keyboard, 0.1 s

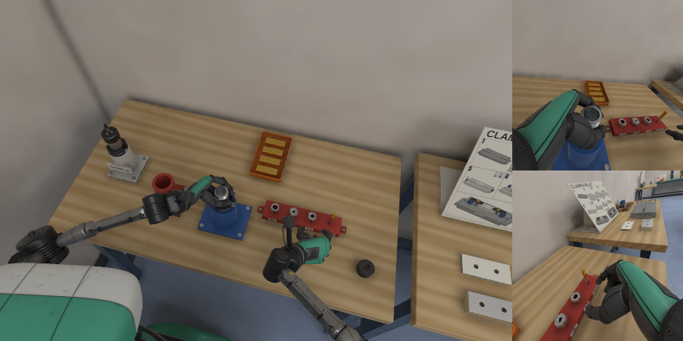R 175 936 375, 7 71 70, 100 0 -10, 29, tips 15 16 125, 15 77 126, 6 44 74, -10 40 66, -22 39 60. L -70 889 456, 75 66 -7, -14 5 -99, 16, tips 16 -34 122, 22 -61 124, 7 -68 124, -11 -44 56, -22 -41 51. Base. Camera 1046, 1 85 53, 100 -1 0

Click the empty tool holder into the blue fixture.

R> x1 L> a2 r2 z38 thumb 0 8 1 index 1 -7 1 middle 0 -5 1 ring 0 1 2 little 0 0 1
